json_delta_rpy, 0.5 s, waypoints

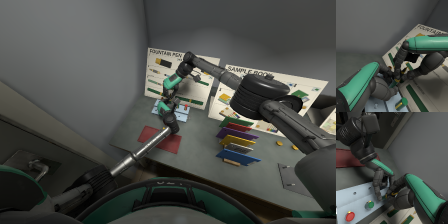R 561 -5 105, 2 1 -100, -36 93 0, 0, tips 15 39 124, 24 56 126, 6 51 124, -10 43 56, -22 42 51. L 555 0 60, 77 -39 -50, -46 -89 0, 16, tips 15 -31 124, 24 -62 126, 6 -63 125, -10 -40 66, -22 -40 60. Base. Head 1 50. Camera 99 2 572, 60 1 -80, 2 -100 0

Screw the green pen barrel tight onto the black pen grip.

{"right": {"position": {"x": 0.2, "y": -1.1, "z": -1.3}, "rotation": {"roll": -0.1, "pitch": -0.3, "yaw": -6.8}, "thumb": {"thumb_x": 3.5, "thumb_y": 13.5, "thumb_z": -4.8}, "index": {"index_x": -2.6, "index_y": -13.4, "index_z": -5.1}, "middle": {"middle_x": 0.8, "middle_y": -0.1, "middle_z": 0.0}, "ring": {"ring_x": -0.2, "ring_y": -0.2, "ring_z": -0.1}, "little": {"little_x": 0.5, "little_y": -0.4, "little_z": 0.3}}, "left": {"position": {"x": 0.0, "y": -0.2, "z": 0.0}, "grip": 0.00, "thumb": {"thumb_x": 0.2, "thumb_y": -10.4, "thumb_z": -2.5}, "index": {"index_x": -1.0, "index_y": 8.1, "index_z": -1.9}, "middle": {"middle_x": 0.1, "middle_y": 6.7, "middle_z": -1.9}, "ring": {"ring_x": 0.0, "ring_y": 0.0, "ring_z": -2.0}, "little": {"little_x": 1.0, "little_y": 0.0, "little_z": -1.5}}, "base": {"forward": 0.2, "left": 0.0, "turn_left": 0.0}, "head": {"pan": -0.1, "tilt": 0.0}}
